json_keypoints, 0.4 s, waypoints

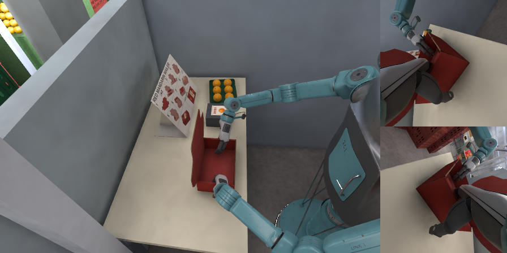R 598 -194 27, 37 3 -93, -1 100 3, 71, tips 15 4 124, 21 89 125, 4 90 126. L 596 55 27, 36 -3 -93, 0 100 -3, 31, tips 15 -24 124, 21 -70 125, 5 -70 125. Base. Camera 543 503 952, 18 -65 -74, -98 -16 -10
{"right": {"points": [554.0, -198.2, 138.5, 598.5, -239.5, 25.5, 597.8, -148.8, 28.5], "thumb": [15.0, 3.8, 124.4], "index": [20.6, 89.3, 125.0], "middle": [3.8, 89.7, 125.5]}, "left": {"points": [552.2, 58.7, 138.2, 596.0, 80.6, 25.7, 595.9, 29.5, 27.3], "thumb": [14.9, -23.9, 123.9], "index": [20.5, -69.9, 124.9], "middle": [4.7, -70.1, 125.3]}, "base": [0.0, 0.0, 0.000]}

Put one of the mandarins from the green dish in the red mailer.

{"right": {"points": [586.1, -198.4, 242.7, 597.1, -239.8, 121.7, 598.9, -148.9, 124.9], "thumb": [15.0, 3.6, 124.4], "index": [20.6, 88.6, 125.7], "middle": [3.8, 90.0, 125.6]}, "left": {"points": [587.3, 66.9, 243.2, 596.1, 86.8, 122.5, 597.4, 36.0, 125.0], "thumb": [15.1, -23.6, 123.8], "index": [20.5, -69.8, 124.9], "middle": [4.7, -70.1, 125.2]}, "base": [0.0, -0.1, 0.000]}
